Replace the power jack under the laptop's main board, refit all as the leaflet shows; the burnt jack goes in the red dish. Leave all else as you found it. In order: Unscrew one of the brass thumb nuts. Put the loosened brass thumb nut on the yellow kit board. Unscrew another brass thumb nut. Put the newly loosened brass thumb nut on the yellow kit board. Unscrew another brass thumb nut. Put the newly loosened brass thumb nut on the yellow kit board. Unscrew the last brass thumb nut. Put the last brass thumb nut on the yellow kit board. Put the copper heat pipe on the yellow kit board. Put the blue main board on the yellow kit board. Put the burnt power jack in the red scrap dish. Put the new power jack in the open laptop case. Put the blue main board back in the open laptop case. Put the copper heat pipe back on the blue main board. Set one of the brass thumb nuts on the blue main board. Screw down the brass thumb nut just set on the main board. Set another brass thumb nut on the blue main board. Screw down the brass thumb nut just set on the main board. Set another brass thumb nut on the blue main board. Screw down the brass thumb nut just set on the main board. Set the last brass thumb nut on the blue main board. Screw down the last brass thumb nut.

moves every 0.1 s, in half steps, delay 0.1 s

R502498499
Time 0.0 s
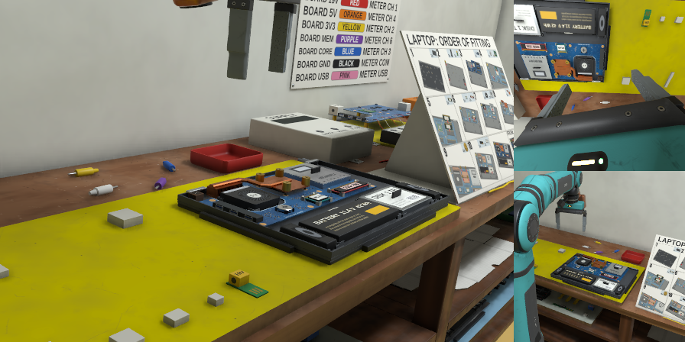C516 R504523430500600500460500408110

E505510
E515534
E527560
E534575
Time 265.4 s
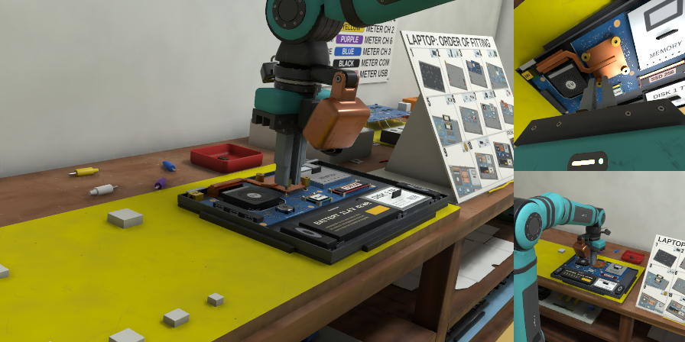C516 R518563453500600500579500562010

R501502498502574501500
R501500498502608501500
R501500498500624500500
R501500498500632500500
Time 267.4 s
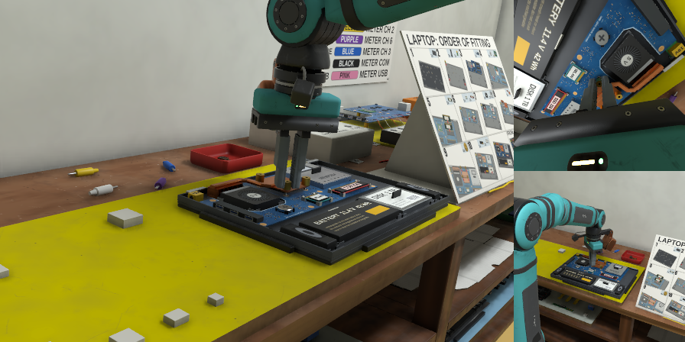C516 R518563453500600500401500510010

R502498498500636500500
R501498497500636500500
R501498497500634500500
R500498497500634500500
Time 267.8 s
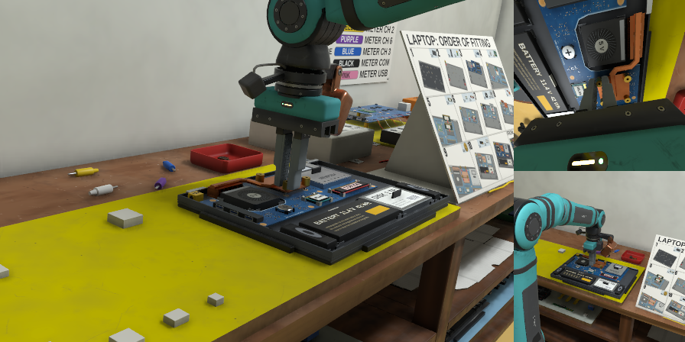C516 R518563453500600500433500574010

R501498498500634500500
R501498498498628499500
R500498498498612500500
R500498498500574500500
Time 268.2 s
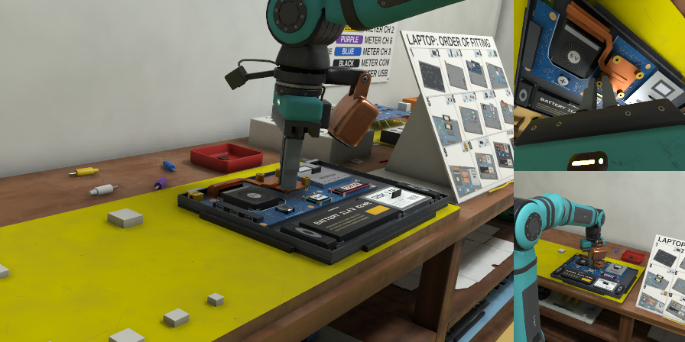C516 R518563453500600500507500600010

R500498498500536500500
hold
hold
hold
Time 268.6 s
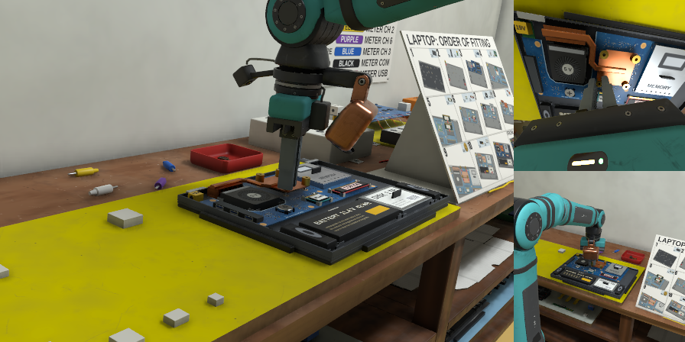C516 R518563453500600500531500595010

R501498497500500500510
R501498497500500500507
hold
hold
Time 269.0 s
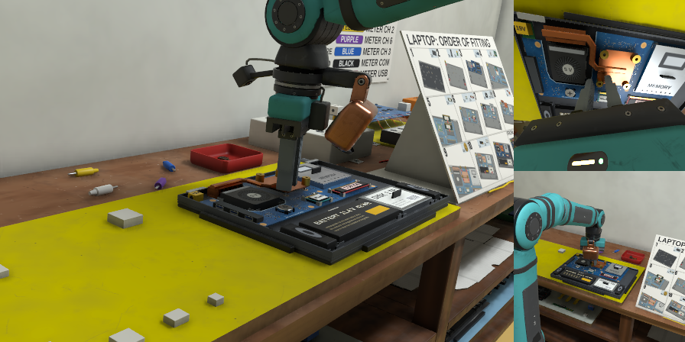C516 R518563453501600500531500595017

R500498500501484502500
R500496500501460502500
R502496499500428500500
R502496500500398500500
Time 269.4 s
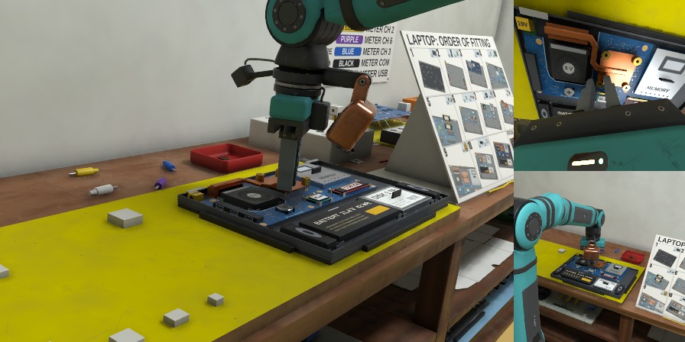C516 R518563453500600500517500599017

R502498500500378500500
R500496500500368500500
R501496498500366500500
R501496498500366500500
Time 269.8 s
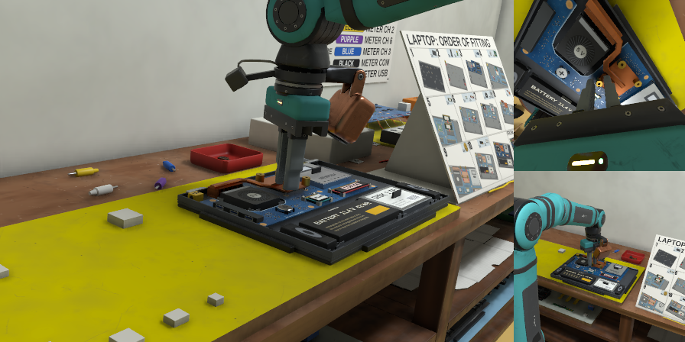C516 R518563453500600500446500584017

R501498498500366500500
R502498499500366500500
R502498499500366500500
R502498499500364500500
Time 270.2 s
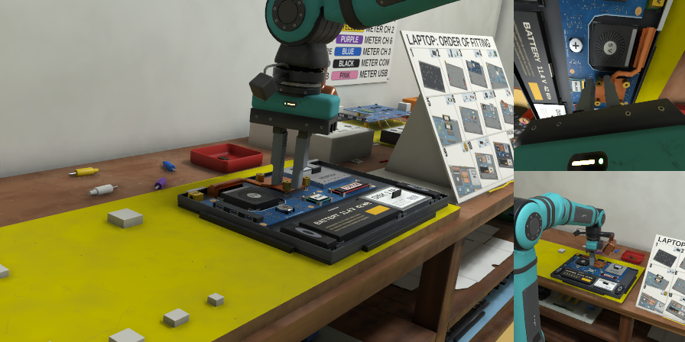C516 R518563453501600500400501507017

R502498498500364502500
R502498498500364502500
R503498499500366500500
R501498498500366500500
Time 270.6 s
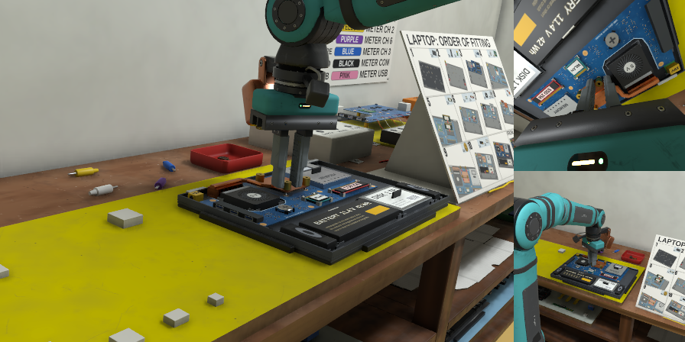C516 R518563453500600500428500431017

R500498500500366500500
R502498499498366501500
R502498499500366500500
R502498500500366500500
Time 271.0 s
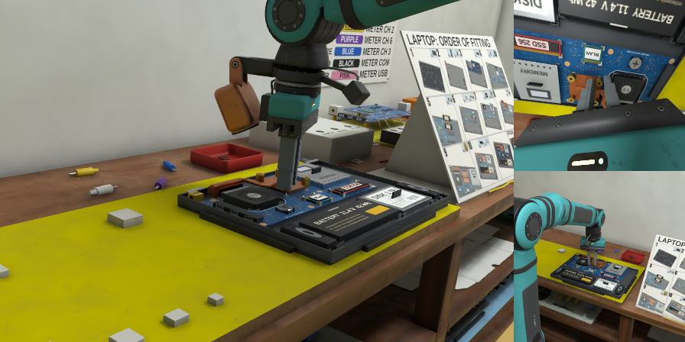C516 R518563453500600500502500400017

R500498498500364500500
R500498498500364500500
R501498498500364500500
R503496500500366500500
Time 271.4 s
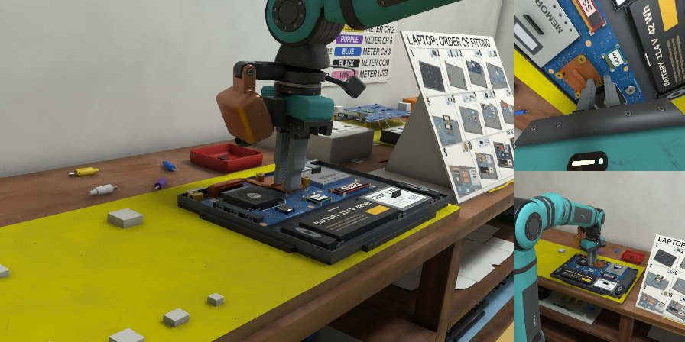C516 R518563453500600501568500427017

R503496500499366498500
R502498499499366498500
R500498500500366500500
R500498498500374500500
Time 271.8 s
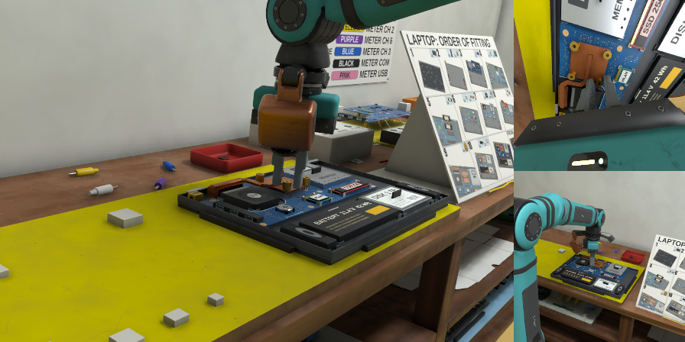C516 R518563453500600500599500511017

R502498498500392500500
R501498498500420500482
R501498498500454500500
hold
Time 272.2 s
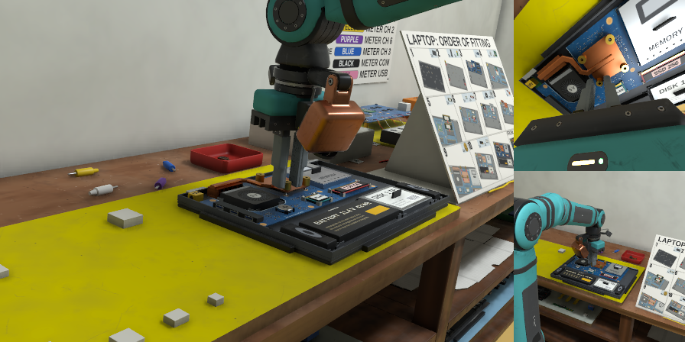C516 R518563453500600500581500559011

hold
R501498498500514500500
R501498498500550500500
R501498498500588500500
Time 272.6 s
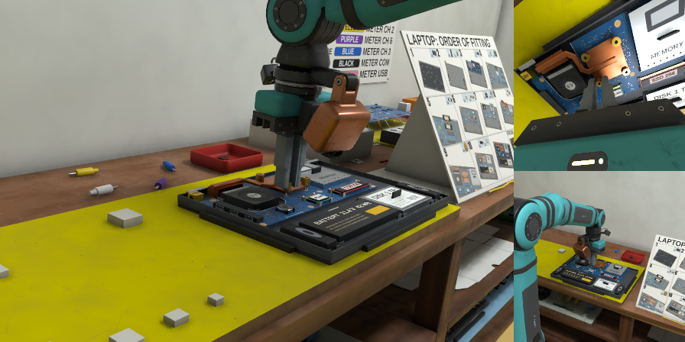C516 R518563453500600500584500555011

R501498498500616500500
R501498498500628500500
R500498498500634500500
R500498498500634500500
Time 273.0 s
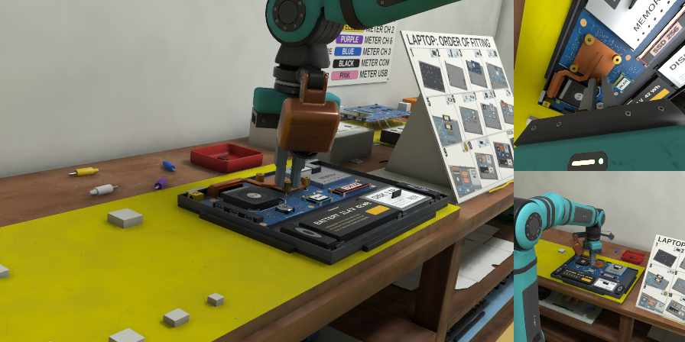C516 R518563453501600500600499493011

R500498500500636502500
R500498500501636502500
R500498500501636502500
R501498499501634501500
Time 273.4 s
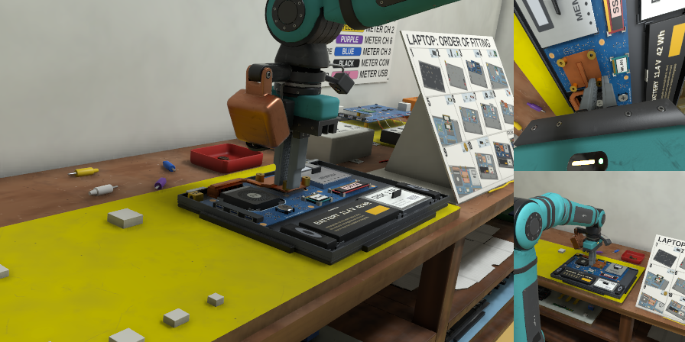C516 R518563453500600500562499421010

R501498498502634501500
R501498498502636501500
R500498498500636500500
R500498498500636500500
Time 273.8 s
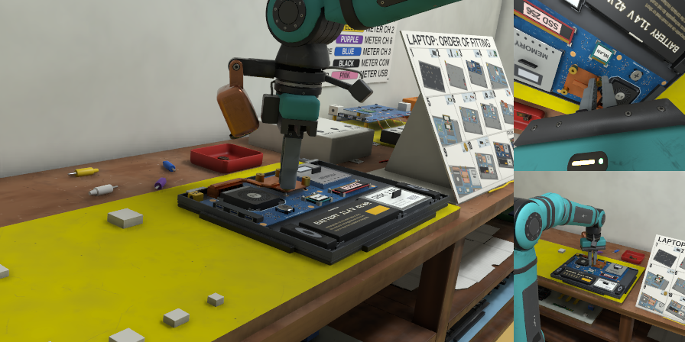C516 R518563453500600500473500404010

R500498500500636500500
R502496499500636500500
R502496499500636500500
R501496498501636498500
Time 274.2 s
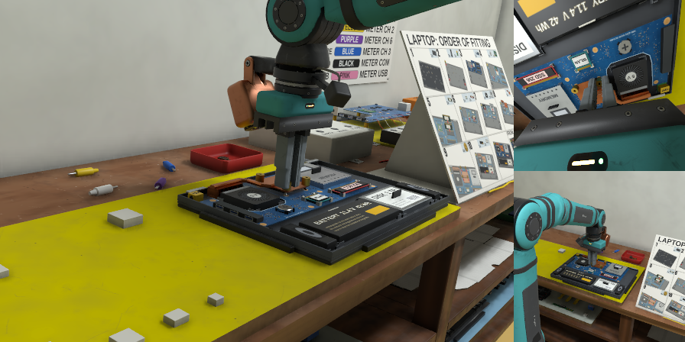C516 R518563453500600500410500455010

R501496498501634498500
R500496498500634500500
R500496498502636500500
R500496498502636500500
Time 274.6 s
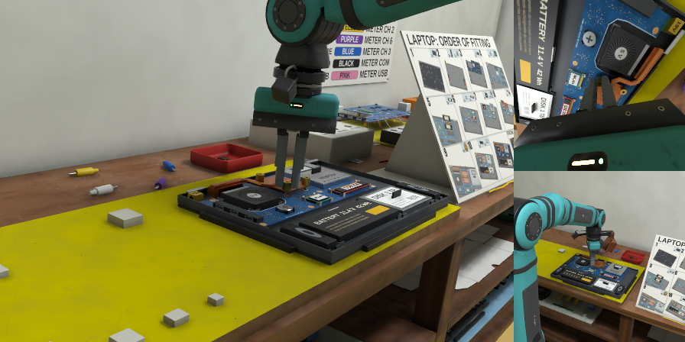C516 R518563453500600500407500536010

R500496500500636500500
R500496500500636500500
R501496499500636500500
R501496498500632500500
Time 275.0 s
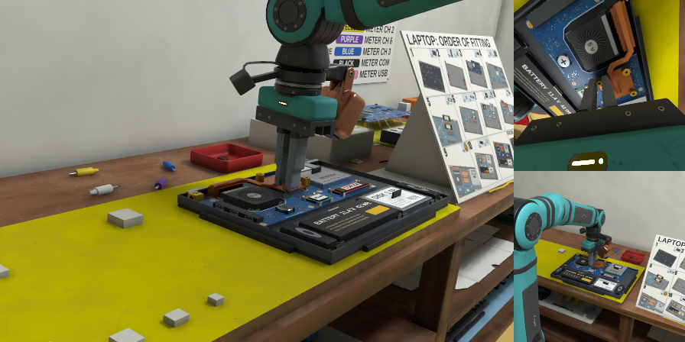C516 R518563453500600500455500589010

R501496498500624500500
R500496498500602500500
R500496498500562500500
hold
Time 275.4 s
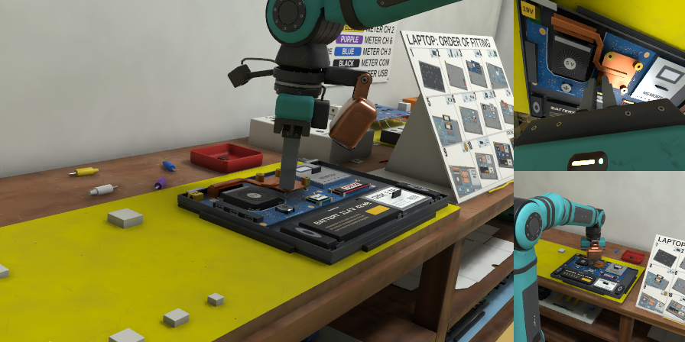C516 R518563453500600500528500596010

hold
hold
R500496500500500500510
R500496500500500500507
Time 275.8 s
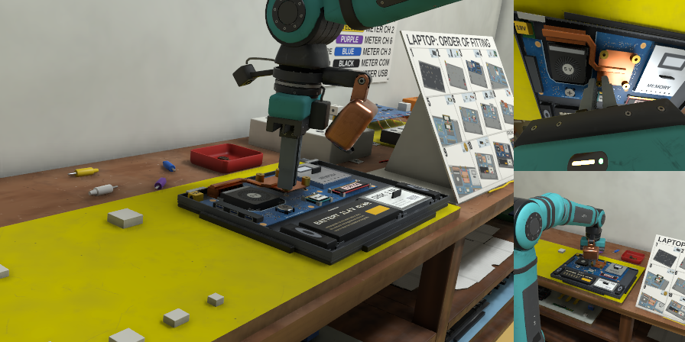C516 R518563453501600500530500595010

hold
hold
R501498497501496502500
R501498497501470502500
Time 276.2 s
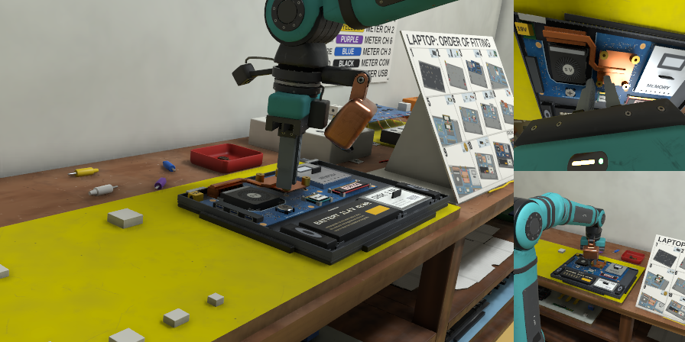C516 R518563453500600500529500596017

R501498497500432500500
R502498499500398500500
R502498500500378500500
R502498498500368500500
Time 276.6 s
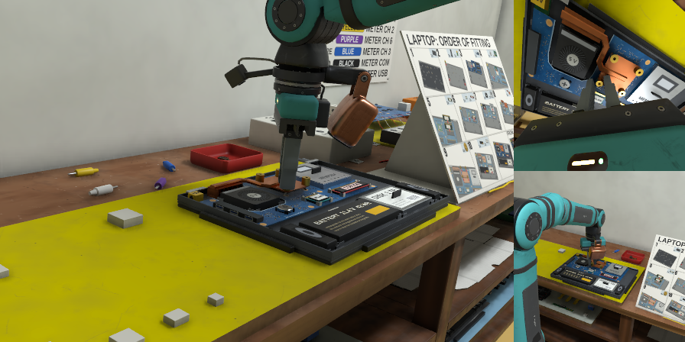C516 R518563453500600500478500598017

R502498498500364500500
R501498498500364500500
R501498498500364500500
R501498499500364500500
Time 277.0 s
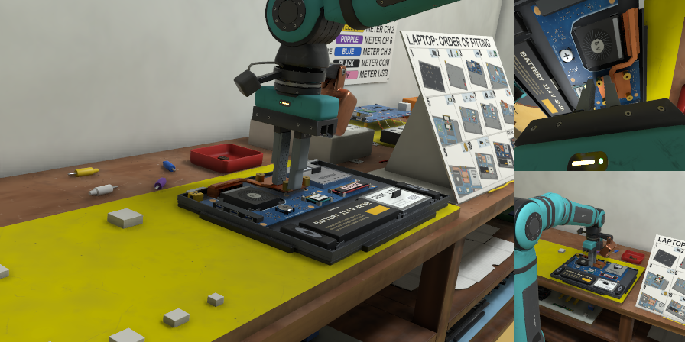C516 R518563453500600500413500549017

R502498499500364500500
R502498499500364500500
R502498500500366502500
R502498498500366502500
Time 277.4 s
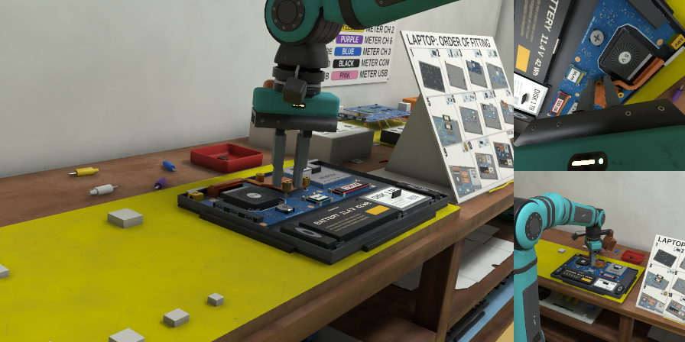C516 R518563453501600500405501468017

R501498498499364502500
R501498498500364500500
R500498500500364500500
R502498499500364500500
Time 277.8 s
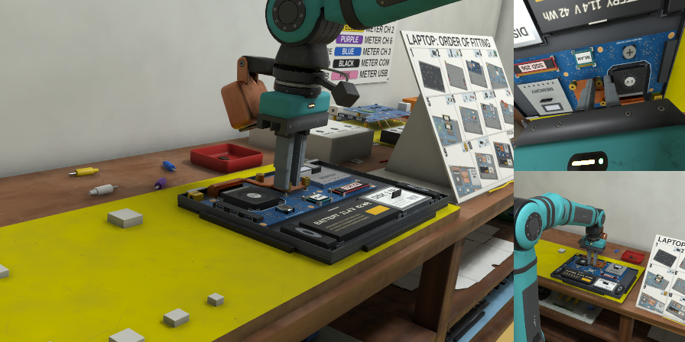C516 R518563453500600500460500408017

R502496499500364500500
R502496500500364500500
R502498500500366500500
R500498498500366500500
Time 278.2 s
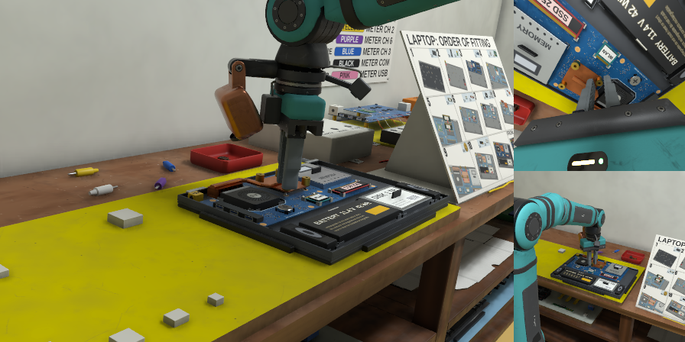C516 R518563453500600500541500409017

R501498498498364499500
R501498498498364499500
R501498499500364500500
R502498499500366500500
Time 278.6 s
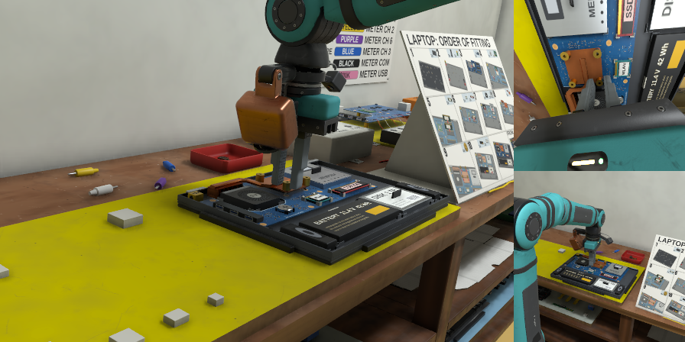C516 R518563453500600500598500479017

R502498499500366500500
R502498500500372500500
R500498500500382500500
R501498498500418500500
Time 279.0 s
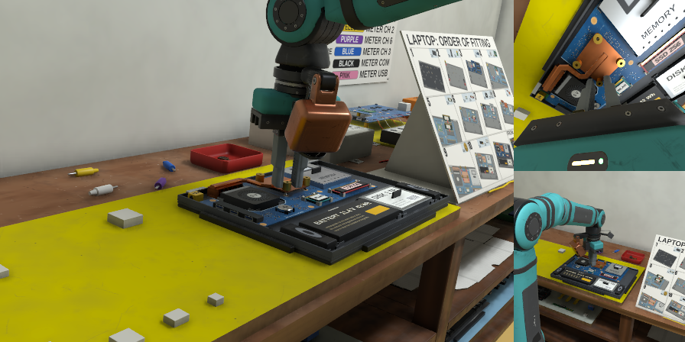C516 R518563453500600500589500546017

R501498498500456500500
hold
R501498498500498500482
hold
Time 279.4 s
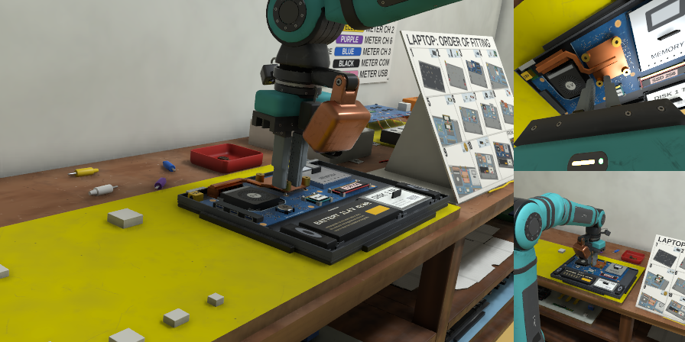C516 R518563453500600500578500562011

R501498498
hold
R501498498500502500500
R501498498500530500500
R501498498500568500500
R501498498500604500500
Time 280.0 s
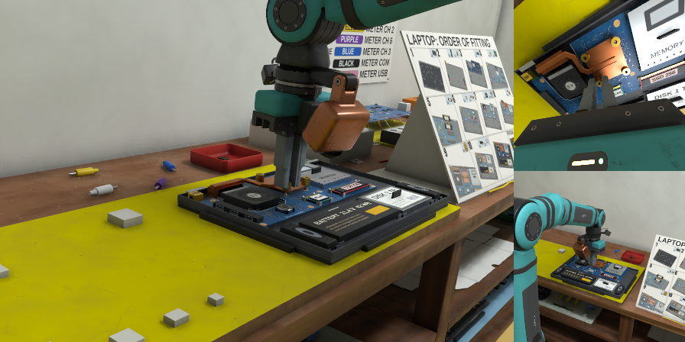C516 R518563453500600500584500554011

R501498498500622500500
R501498498500630500500
R500498498500634500500
R500498498500636500500
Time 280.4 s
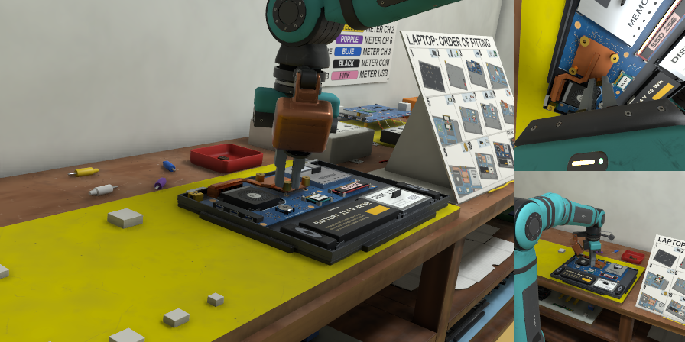C516 R518563453500600500596500473011

R499498498500636500500
R499498498501636502500
R502498499501636502500
R501498498502636501500
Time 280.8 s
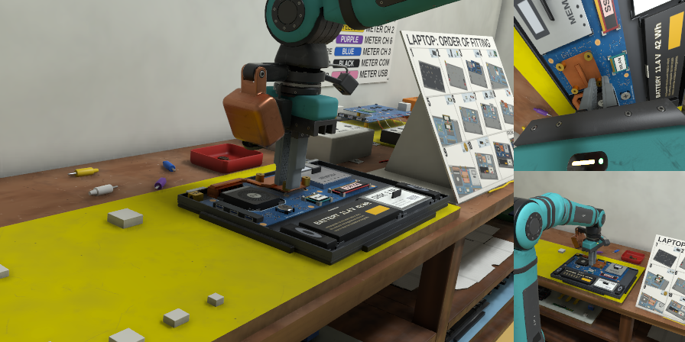C516 R518563453501600500554500416011

R501496498502636501500
R500496498502636500500
R500496498502634500500
R500496498500634502500
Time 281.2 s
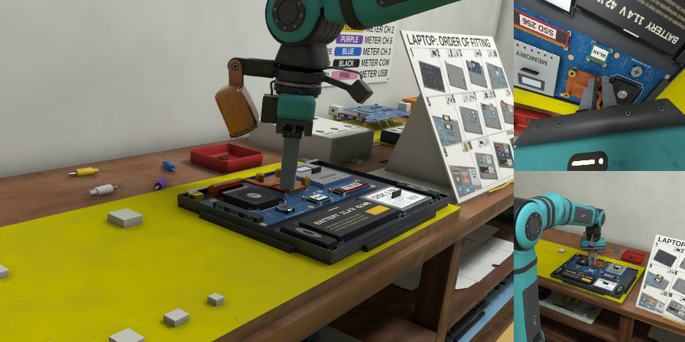C516 R518563453501600500473500404011

R500496500501636502500
R500496500501636502500
R501496499500636500500
R501496498500636500500
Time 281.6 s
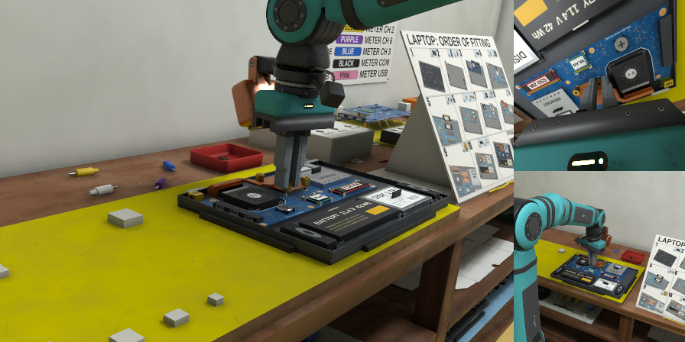C516 R518563453500600500411500455011

R501496498500636500500
R500496498500636500500
R500496498500634500500
R499496498500634500500
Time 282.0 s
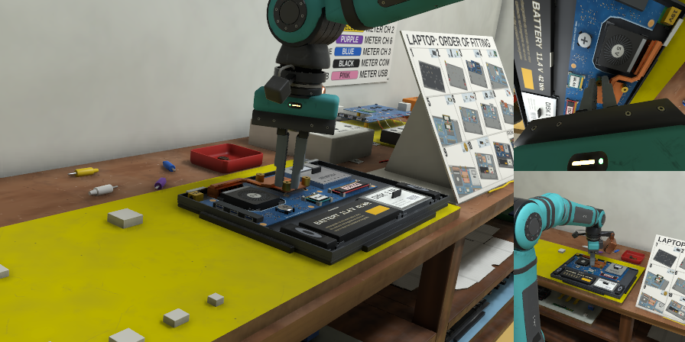C516 R518563453500600500407500537010

R499496498500636500500
R500496497500636500500
R501496498500636500500
R501496498500628500500
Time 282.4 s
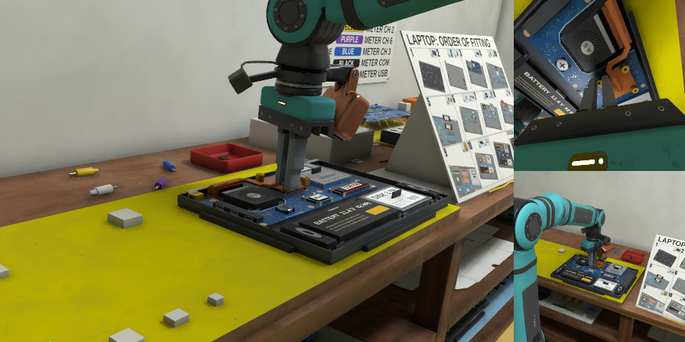C516 R518563453500600500465500593010

R501496498500616500500
R500496498500582500500
R500496498500544500500
hold
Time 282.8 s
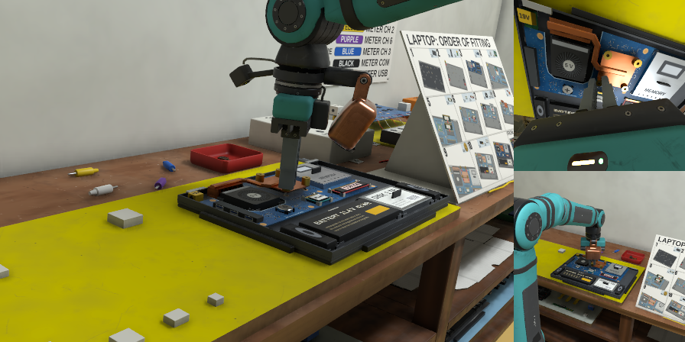C516 R518563453501600500528499596010

hold
hold
R500496500499498503510
R500496500499498503507
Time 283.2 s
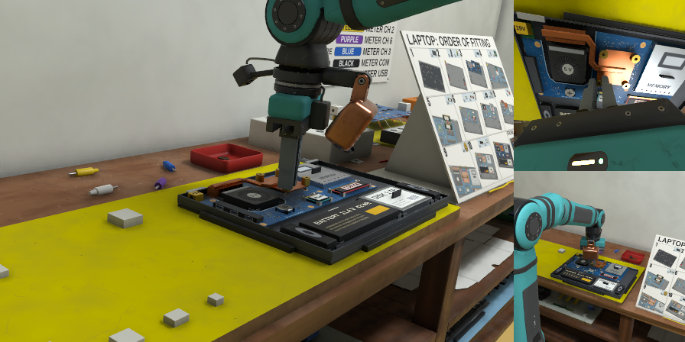C516 R518563453500600500531500595019

hold
hold
R501498497500498500500
R501498497500470500500
R501498497500432500500
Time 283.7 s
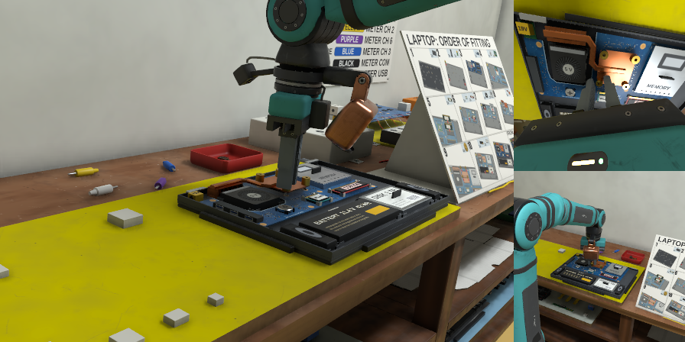C516 R518563453500600500529500596017

R502498499500396500500
R502498500500378500500
R502498500502368500500
R500498498502366500500
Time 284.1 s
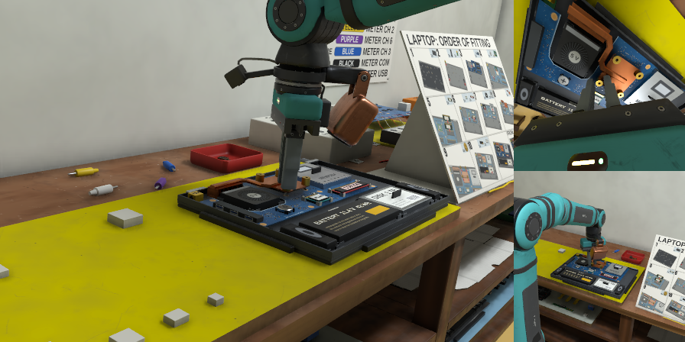C516 R518563453500600499468501595017

R501498498500364500500
R501498498500364500500
R501498499500364500500
R502498499501364502500
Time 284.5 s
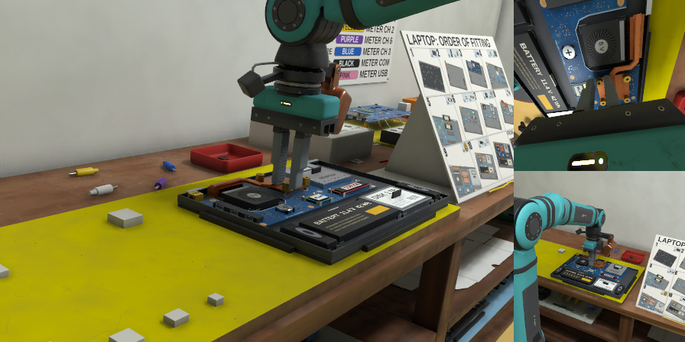C516 R518563453500600500405500530017

R501498497500364500500
R502498500500364500500
R502498498500366500500
R503498499499366502500
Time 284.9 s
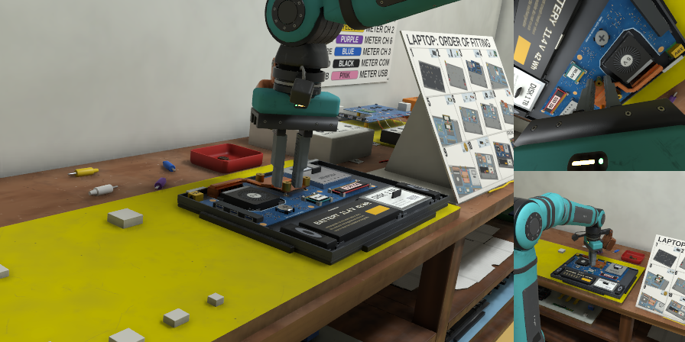C516 R518563453501600500409501458017

R501498498499364502500
R500498500500364500500
R500498500500364500500
R502498499500364500500
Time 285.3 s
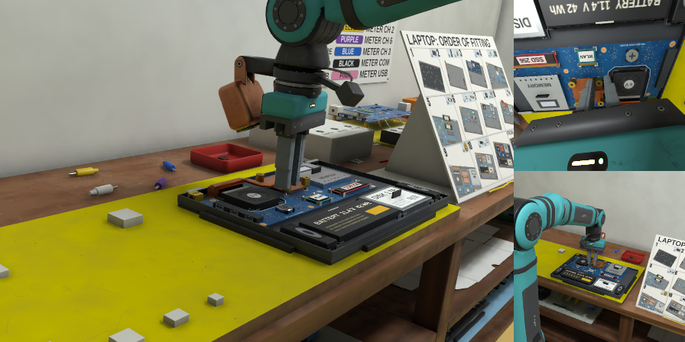C516 R518563453500600500480500402017

R502496500500364500500
R502496498500364500500
R500498498500366500500
R501498498498366499500
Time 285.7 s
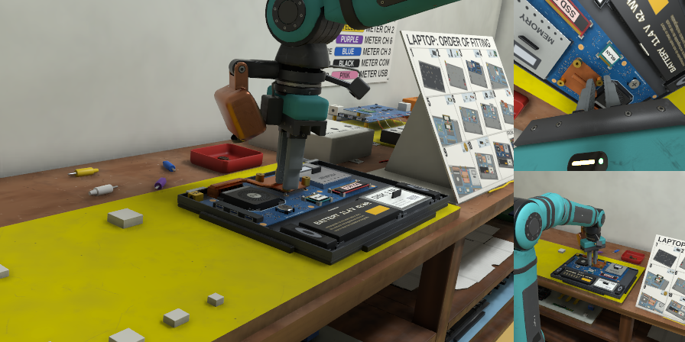C516 R518563453500600501551500414017

R501498498498364499500
R501498499500364500500
R502498499500364500500
R502498499500366500500
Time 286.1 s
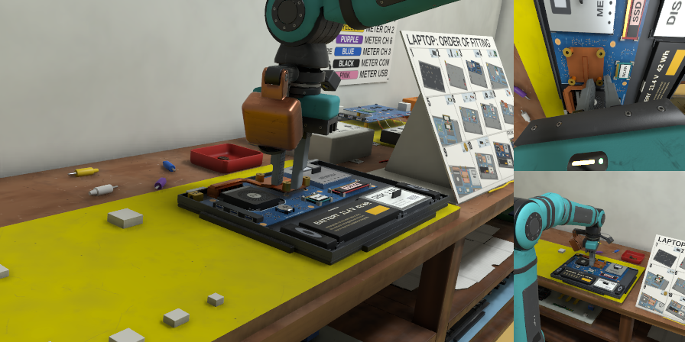C516 R518563453500600500598500479017

R502498500500372500500
R502498500500384500500
R501498498500418500500
R501498498500456500500
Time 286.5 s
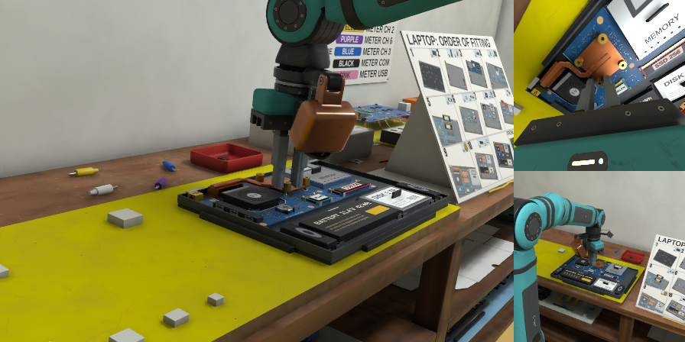C516 R518563453500600500582500557017

hold
R501498498500498500482
hold
hold
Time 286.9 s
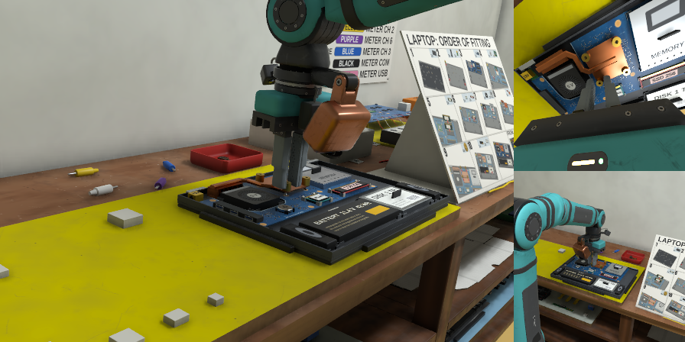C516 R518563453500600500578500562011

hold
R501498498500502500500
R501498498500530500500
R501498498500568500500
R501498498500604500500
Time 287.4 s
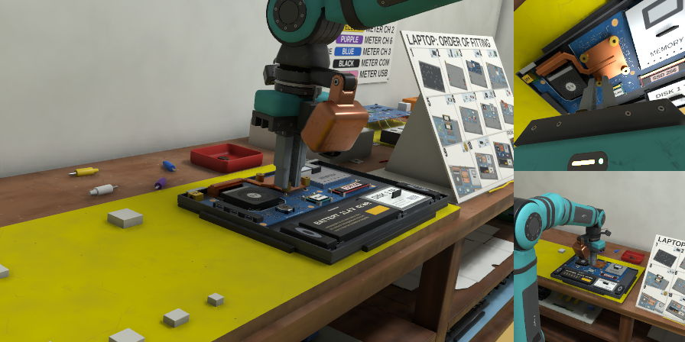C516 R518563453500600500591500541011

R501498498500622500500
R501498498500630500500
R500498498500634500500
R500498498500636500500
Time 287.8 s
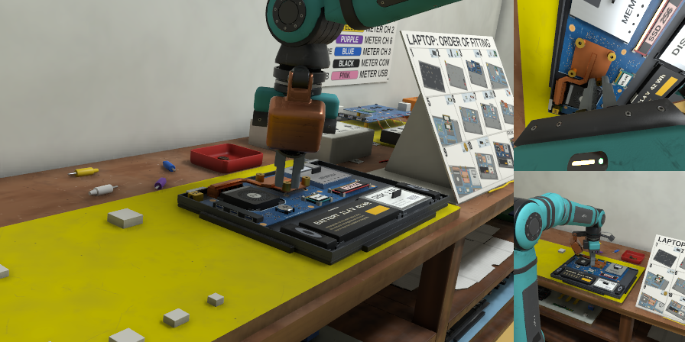C516 R518563453500600500596500473011

R499496498500636500500
R500496500501636502500
R500498500501636502500
R501498498500500500500
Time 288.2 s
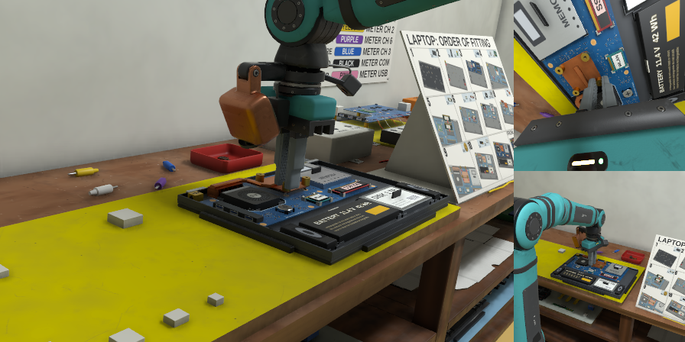C516 R518563453500600500545500411011

hold
hold
hold
hold
